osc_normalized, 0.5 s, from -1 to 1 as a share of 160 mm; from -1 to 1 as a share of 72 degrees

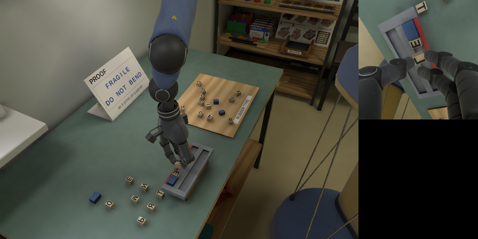R 727 6 107, -12 8 -99, 45 -89 -12, 9, tips 0 -17 175, 15 19 178, -15 9 175. Camera 782 595 797, -7 -75 -66, -99 14 -4

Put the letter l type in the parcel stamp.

[0.009, 0.023, -0.078, 0.001, 0.000, -0.020, 1.00, 0.000, 0.000, 0.000, 0.000, 0.000, 0.000, 0.000, 0.000, 0.000]
